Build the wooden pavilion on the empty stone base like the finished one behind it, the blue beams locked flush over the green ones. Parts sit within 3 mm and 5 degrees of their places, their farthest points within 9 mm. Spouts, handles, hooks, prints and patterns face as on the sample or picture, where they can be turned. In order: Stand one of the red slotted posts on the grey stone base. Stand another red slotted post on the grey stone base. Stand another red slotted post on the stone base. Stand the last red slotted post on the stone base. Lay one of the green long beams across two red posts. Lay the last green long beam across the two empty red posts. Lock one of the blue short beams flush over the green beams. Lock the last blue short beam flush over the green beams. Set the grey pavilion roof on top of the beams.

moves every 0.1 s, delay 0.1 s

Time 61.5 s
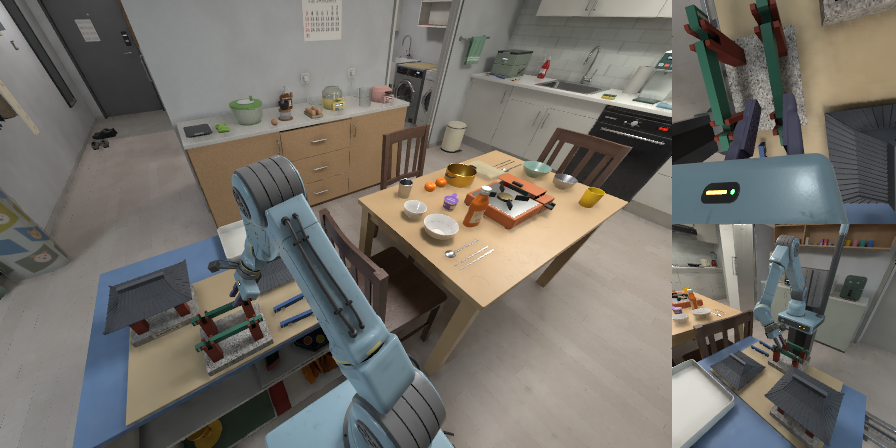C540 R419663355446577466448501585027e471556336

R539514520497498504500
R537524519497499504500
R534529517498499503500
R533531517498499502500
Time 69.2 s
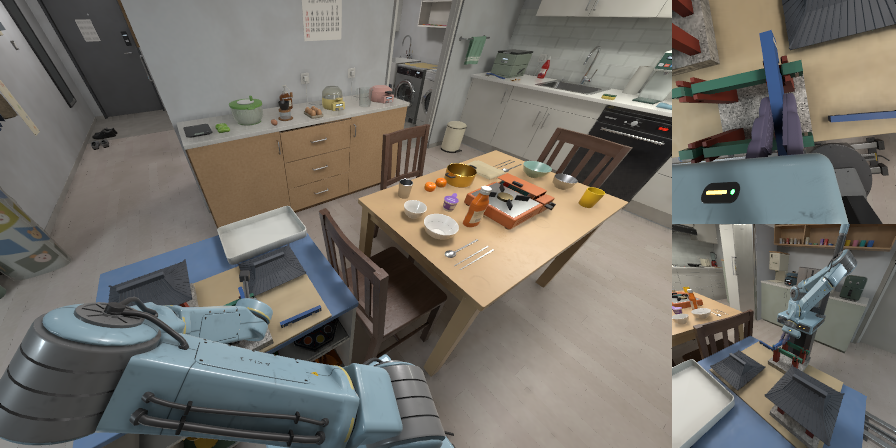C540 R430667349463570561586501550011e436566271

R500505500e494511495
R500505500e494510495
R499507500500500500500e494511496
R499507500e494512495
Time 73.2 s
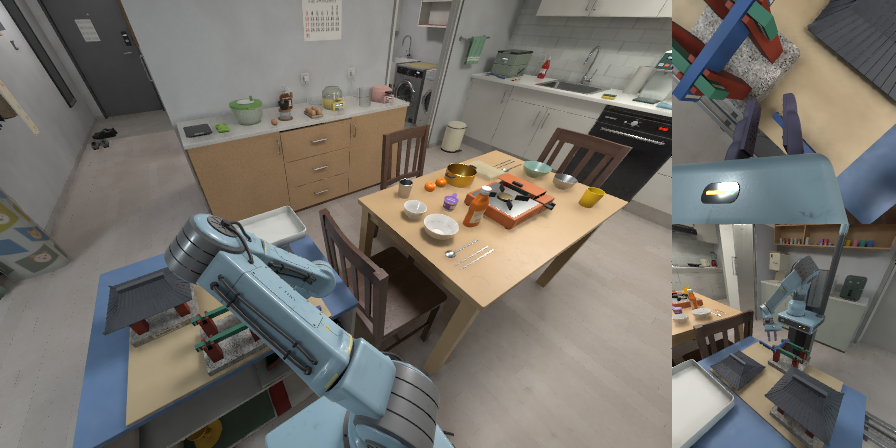C540 R449674358427568508512501599027e442576321

R522520501499482499500
R519517502499482500500
R516514501500482500500
R513511500500482500500
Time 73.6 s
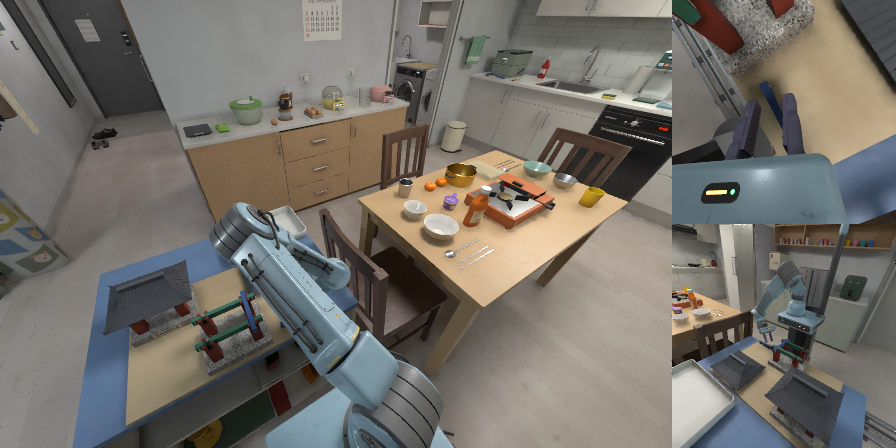C540 R458682359428568488484501599027e451583339

R510509500500483500500
R507507500500486500500
R505504499500489499500
R503502500500492499500
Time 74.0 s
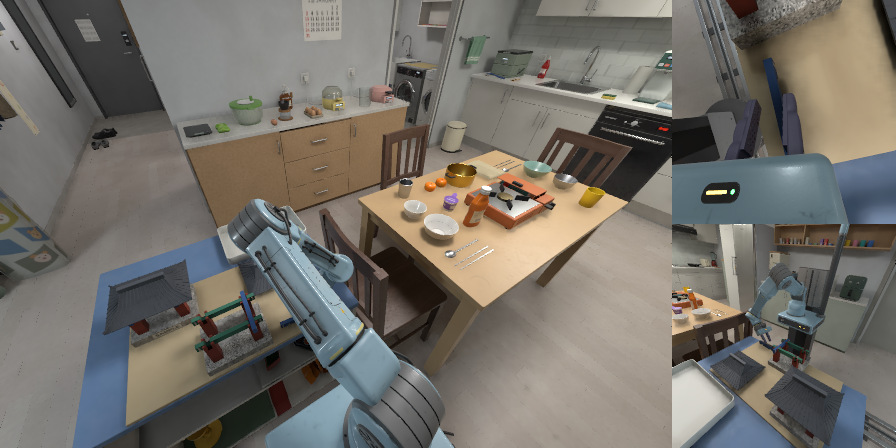C540 R462686359433568471461500592027e456586346

R502501500500496500500
hold
hold
hold
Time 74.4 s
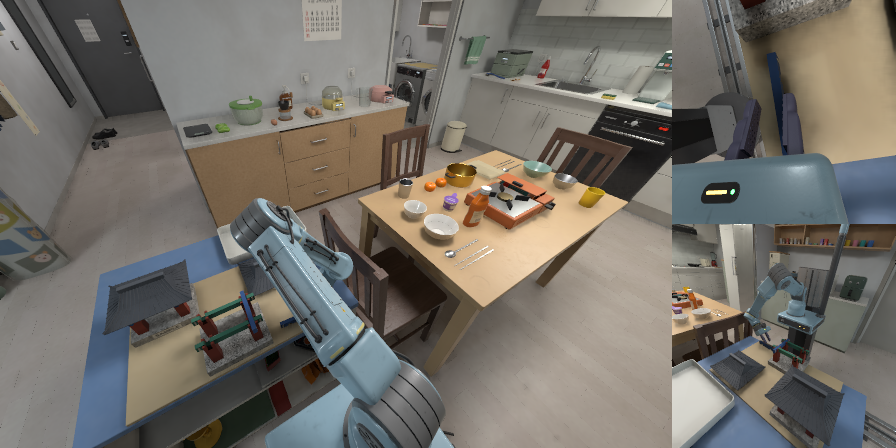C540 R463686359434568468456500590027e457586347

hold
R500506500
R500512499
R501516498e498517505
R501518498e496518504
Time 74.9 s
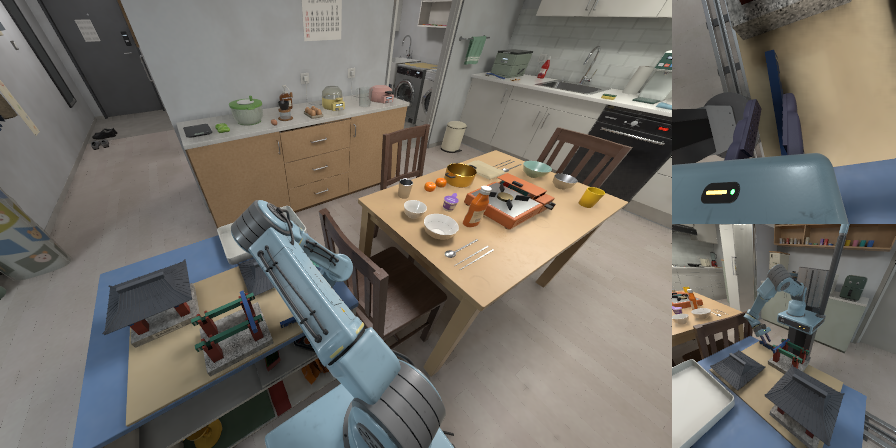C540 R463688359434568468456500590027e457588348

R501516499500499500500e499516505
R501512498e499511503
hold
hold
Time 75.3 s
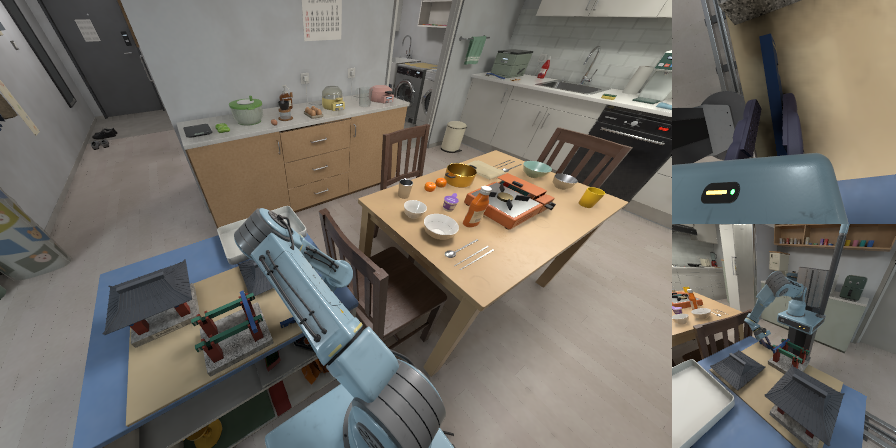C540 R464695358435568467455500589027e456595349

R500500500
hold
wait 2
R500500500500500500473
hold
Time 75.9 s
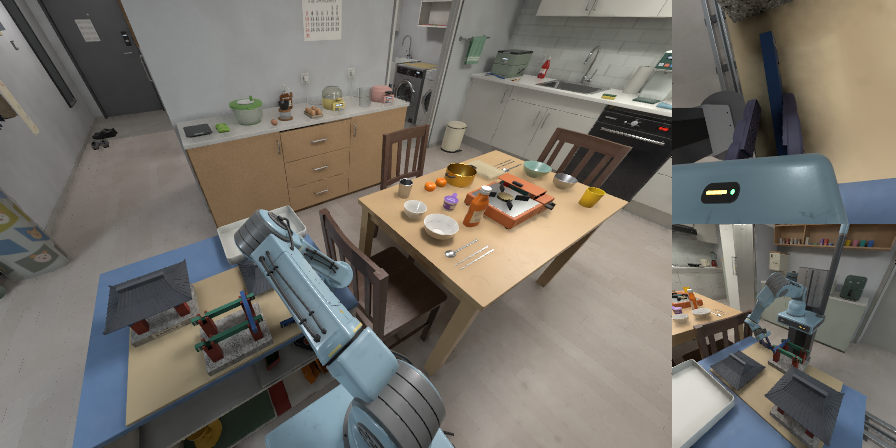C540 R464696357435568467455500589027e456596350

hold
hold
hold
hold
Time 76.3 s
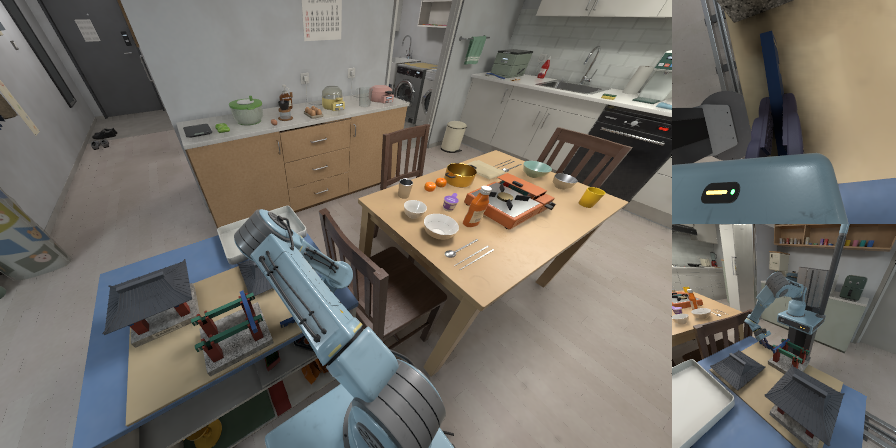C540 R464696357435568467455500589012e456596350

R499496501500502500500
R499489501500504500500
R497480500500507500500
R495473499500511500500
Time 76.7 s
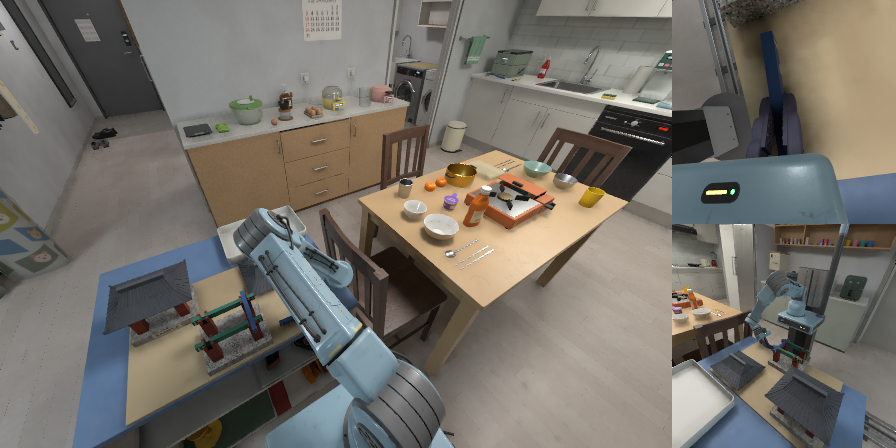C540 R463694358434568469458500591011e456593349

R492467498500513500500
R488465498500515500500e490469474
R484465497500517500500e487471468
R481468496500517500500e485473463
